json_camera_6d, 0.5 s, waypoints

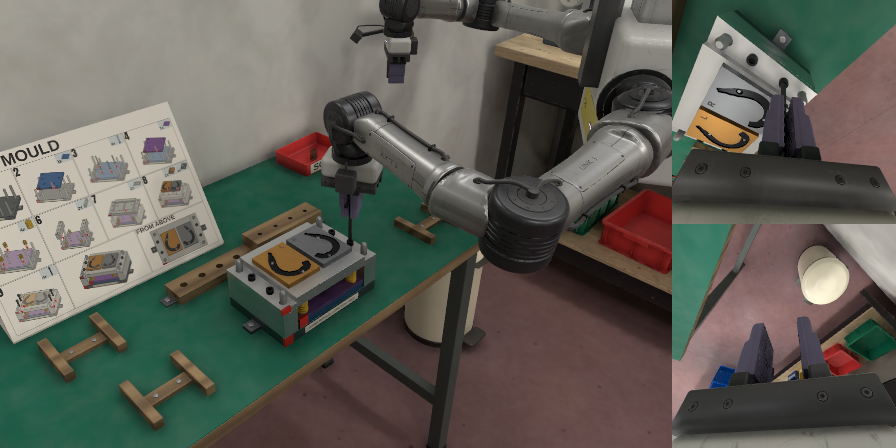R 148 -370 1559, -1 83 56, -4 -56 83, 28. L 27 -30 1102, 0 81 59, 96 18 -24, 6. Base. Camera 754, 1 -83 -56
{"right": {"position": [0.148, -0.370, 1.559], "rotation": [-0.999, 0.015, -0.036, -0.038, -0.555, 0.831], "gripper": 0.028}, "left": {"position": [0.027, -0.030, 1.102], "rotation": [0.294, -0.566, 0.770, 0.956, 0.176, -0.236], "gripper": 0.006}, "base": [0.000, 0.000, 0.000]}

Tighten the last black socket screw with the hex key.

{"right": {"position": [0.148, -0.370, 1.559], "rotation": [-0.999, 0.014, -0.036, -0.038, -0.555, 0.831], "gripper": 0.028}, "left": {"position": [0.023, -0.029, 1.101], "rotation": [-0.763, -0.396, 0.511, 0.645, -0.418, 0.639], "gripper": 0.000}, "base": [0.000, 0.000, 0.000]}
